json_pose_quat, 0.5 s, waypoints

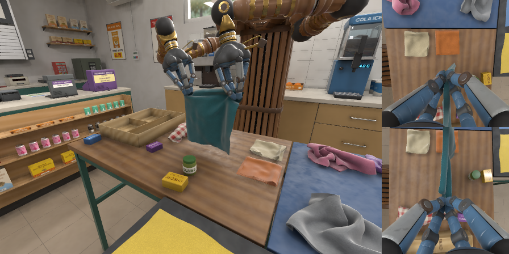R 753 -113 274, 4 42 -91, 72 -65 -26, 1, tips 0 -11 182, 11 1 181, 1 9 183, -10 -3 184. L 753 114 275, 4 26 -96, 70 68 22, 2, tips 0 10 181, 8 -2 183, -2 -11 183, -11 1 181. Base. Camera 1377 333 391, -77 -53 -36, -56 83 -2
{"right": {"position": [0.753, -0.113, 0.274], "rotation": [0.190, -0.901, -0.376, -0.103], "gripper": 0.001, "thumb": [0.000, -0.011, 0.182], "index": [0.011, 0.001, 0.181], "middle": [0.001, 0.009, 0.183], "ring": [-0.010, -0.003, 0.184]}, "left": {"position": [0.753, 0.114, 0.275], "rotation": [0.031, -0.379, -0.916, -0.131], "gripper": 0.002, "thumb": [0.000, 0.010, 0.181], "index": [0.008, -0.002, 0.183], "middle": [-0.002, -0.011, 0.183], "ring": [-0.011, 0.001, 0.181]}, "base": [0.000, 0.000, 0.000]}

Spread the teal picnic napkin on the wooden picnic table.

{"right": {"position": [0.715, -0.114, 0.222], "rotation": [0.158, -0.902, -0.375, -0.144], "gripper": 0.000, "thumb": [0.000, 0.011, 0.168], "index": [-0.016, 0.000, 0.163], "middle": [0.000, -0.023, 0.165], "ring": [0.024, 0.000, 0.164]}, "left": {"position": [0.715, 0.114, 0.223], "rotation": [-0.019, -0.379, -0.913, -0.148], "gripper": 0.000, "thumb": [0.000, -0.010, 0.169], "index": [-0.023, 0.000, 0.164], "middle": [0.000, 0.019, 0.164], "ring": [0.016, 0.000, 0.163]}}
